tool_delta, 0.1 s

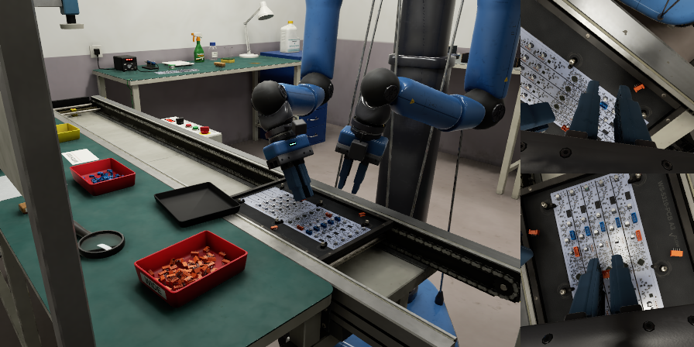R 93 380 843, 33 86 -38, -81 5 -59, 13. L 197 368 865, -18 98 10, 89 20 -40, 21. Base. Camera 1215, 0 37 93, 100 0 0

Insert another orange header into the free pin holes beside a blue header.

R476478484501520494487 L493478509514514455500 B500500500
